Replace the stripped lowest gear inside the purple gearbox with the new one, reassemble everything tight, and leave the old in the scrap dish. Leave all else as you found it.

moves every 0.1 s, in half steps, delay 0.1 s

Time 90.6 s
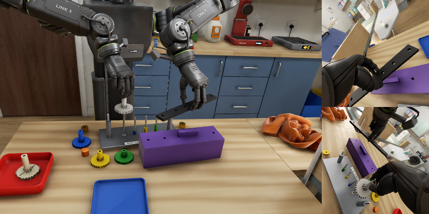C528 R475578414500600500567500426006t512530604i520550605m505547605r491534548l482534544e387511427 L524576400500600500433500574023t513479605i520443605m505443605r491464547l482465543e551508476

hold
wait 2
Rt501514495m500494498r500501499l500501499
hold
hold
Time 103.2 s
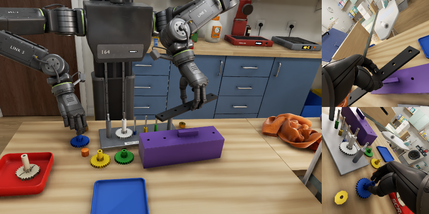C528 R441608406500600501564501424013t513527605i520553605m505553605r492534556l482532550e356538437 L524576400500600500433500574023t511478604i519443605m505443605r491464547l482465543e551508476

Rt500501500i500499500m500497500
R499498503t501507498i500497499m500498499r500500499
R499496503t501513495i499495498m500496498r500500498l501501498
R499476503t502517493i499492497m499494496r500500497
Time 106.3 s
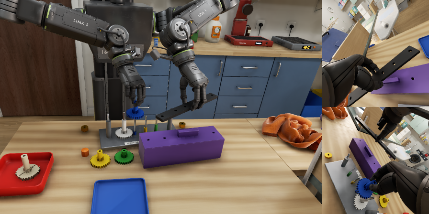C528 R484586417500600501564501424006t512531604i520550605m505549605r491536547l482535543e397520422 L524576400500600500433500574023t512479605i520443606m505443605r491464547l482465543e551508476

hold
hold
R497502502494500497500
R496506505489500492500
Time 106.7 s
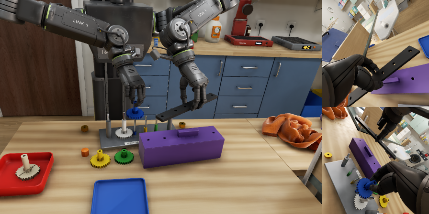C528 R484586417500600500564500424006t511530604i520549605m506550605r491536547l482535543e397520422 L524576400500600500433500574023t512479605i520443606m505443605r491464547l482465543e551508476

R496510505489500492500
R497512504
R499514503
R499512503t502514495
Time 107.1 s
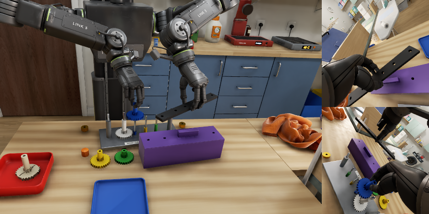C528 R484587417503600495564494424006t511530604i520549605m506550605r491536547l482535543e396521421 L524576400500600500433500574023t512479605i520443606m505443605r491464547l482465543e551508476

R499508503
hold
hold
hold
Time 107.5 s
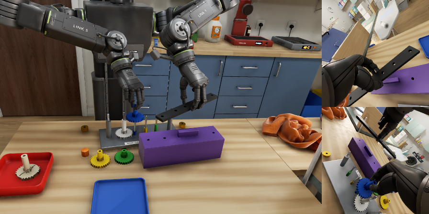C528 R484589417503600495564494424007t512530604i520549605m506550605r491536547l482535543e397523421 L524576400500600500433500574023t512479605i520443606m505443605r491464547l482465543e551508476

hold
R499514503
R499530503
R499548503e511530491
R498556501e514532492
R498552501
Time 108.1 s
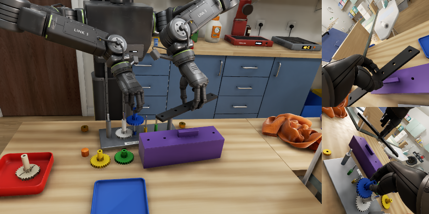C528 R484593417503600495564494424007t512530604i520549605m506549605r491536547l482535543e397525420 L524576400500600500433500574023t512479605i520443606m505443605r491464547l482465543e551508476

R499542503t501511497i499494498m499494498
R499528503t500504499i500498499m500498499
R499516503t500499500i500501500m500501500
Rt500499500i500501500m501502500
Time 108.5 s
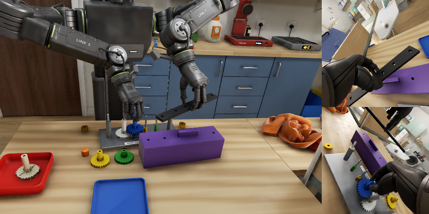C528 R484601417503600495564494424007t512530605i520549605m505550605r491536547l482535543e399530419 L524576400500600500433500574023t512479605i520443606m505443605r491464547l482465543e551508476

Rt500498500i499502500m500502500
Rt500498500i499502500m500502500
Rt500494500i500506500m500505500r500499501l500500501
Rt500493500i500507500m500507500r500500503l500499503
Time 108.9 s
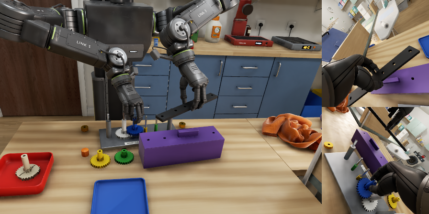C528 R484602417503600495564494424012t512527605i520552606m506552605r491536547l482535543e399530419 L524576400500600500433500574023t512479605i520443606m505443605r491464547l482465543e551508476

Rt501494500i500505500m500505500r500499503l500499502
Rm500502500r501497504l501499504
R499496503r501498503
R499478503r500499503l500500502
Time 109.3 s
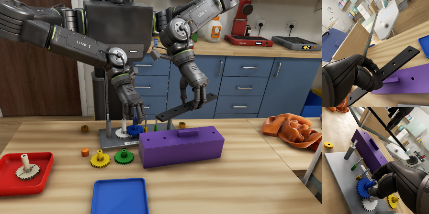C528 R484602417503600495564494424025t512521605i520558606m506558605r491534551l482534546e399530419 L524576400500600500433500574023t512479605i520443606m505443605r491464547l482465543e551508476

R498454501r500500502l500500501
R491426489l500500501
R479410471r500500501e458442519
R461436444501498502500l500500501
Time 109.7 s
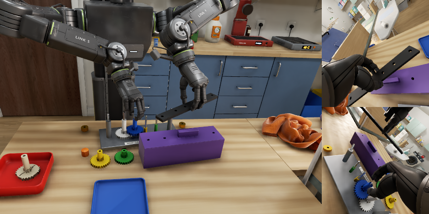C528 R484596417503600495564494424026t513520605i520558606m506558605r492533554l482533548e397527420 L524576400500600500433500574023t512479605i520443606m505443605r491464547l482465543e551508476

R444482417504498503500r500501501
R434530399505496504500
R430558392l501499501e446536505
R431570394504498503500e456536504
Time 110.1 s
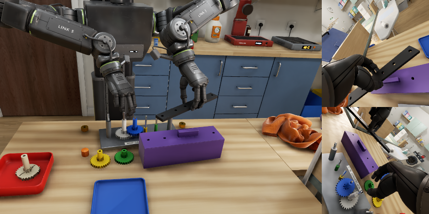C528 R476590405502600497565496424026t513520605i520558606m506558605r492534555l482533549e387524423 L524576400500600500433500574023t512479605i520443606m505443605r491464547l482465543e551508476

R434570399504498503500
R445558419
R458544438501498502500
R472526463
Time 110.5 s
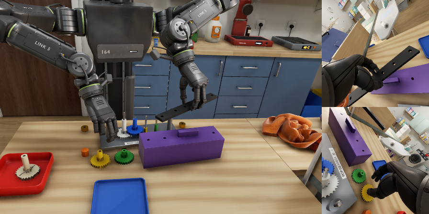C528 R465601389501600500567499425026t513520605i520558606m506558605r492534555l482533550e381529423 L524576400500600500433500574023t512479605i520443606m505443605r491464547l482465543e551508476

hold
hold
hold
hold
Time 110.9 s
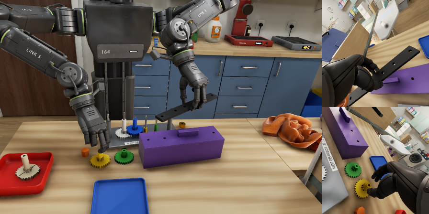C528 R462605384500600500567499426026t513520605i520558606m506558605r492534555l482533550e380531423 L524576400500600500433500574023t512479605i520443606m505443605r491464547l482465543e551508476

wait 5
R502512503
R502524503501500502500t500504500i500496500m500497500
R502532503t500506500i500494500m500495500
R499530503t500506500i500494500m500495500
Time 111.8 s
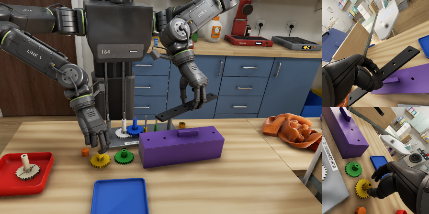C528 R462606384500600500567500426024t513521605i520558606m506558605r492534555l482533550e380532423 L524576400500600500433500574023t512479605i520443606m505443605r491464547l482465543e551508476

R499522503t500506500i500494500m500494500
Rt500505500i500494500m500494500
Rt500506500i500494500m500494500
Rt500502499i500498499m500498499 Li498510497m500507498
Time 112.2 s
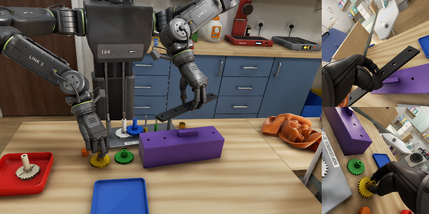C528 R462610384499600500567500426010t513528605i520550606m506551606r492534555l482533550e381534422 L524576400500600500433500574023t512479605i520443606m505443605r491464547l482465543e551508476

Rt501508497i499496498m499498498l500500499
R499496503t501514495i499494497m499495497r500500498l500500498
R499474503t502517494i499492497m499493497
R502448503r500500498l501500498e498466505
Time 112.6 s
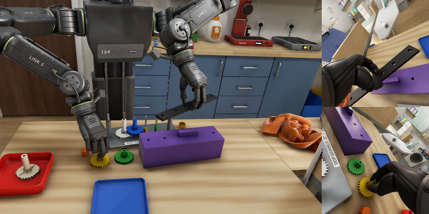C528 R462611384499600500567500426007t513529604i520549605m505549605r492534555l482533549e381535422 L524576400500600500433500574023t512479605i519443605m505443605r491464547l482465543e551508476

R510414513t502514495i498492497r500500498l501500498e498450508
R522390527r500500498e501440511
R541390553r500500498l500500498e514440508
R561406576e533446502
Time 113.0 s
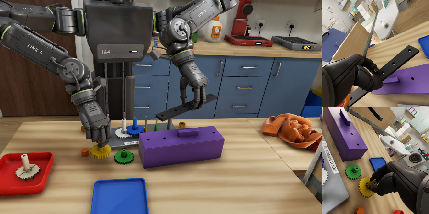C528 R463599385500600500567500426006t513530604i520549605m505549605r492534552l483533547e380528424 L524576400500600500433500574023t512479605i519443605m505443605r491464547l482465543e551508476

R578430594r500500498l500500498e553454496
R587448605e571462492
R591460609r500500498l500501498e583466492
R591468612e591468495
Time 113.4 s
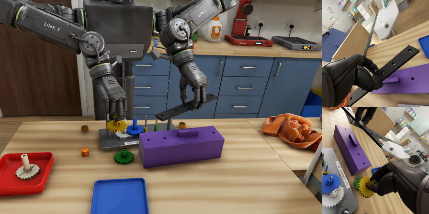C528 R475586398499600500567500426006t513530604i520549605m505549605r492534550l483533545e387520424 L524576400500600500433500574023t512479605i519443605m505443605r491464547l482465543e551508476

R588484607e596478494
R578502598t501514495r499501499l500501499e594490495
R554522568e572508494
R529536539e543520492
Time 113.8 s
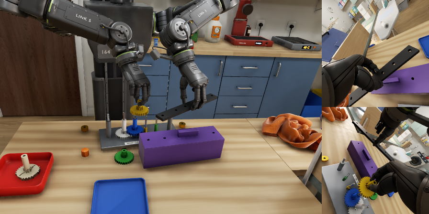C528 R489583415499600500567500426006t513530604i520549605m505549605r492534548l482534543e402515423 L524576400500600500433500574023t512479605i519443605m505443605r491464547l482465543e551508476

R508530514e519520494
R500518504r500501499l500501500e507512496
R498506501501500497500
hold
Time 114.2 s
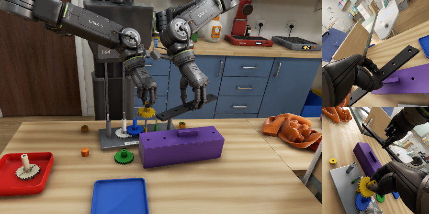C528 R493588420499600500567501426006t512530604i520549605m505549605r491535548l482535543e408517422 L524576400500600500433500574023t512479605i519443605m505443605r491464547l482465543e551508476

hold
hold
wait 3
R497506504497500499500
R496512505495500498500
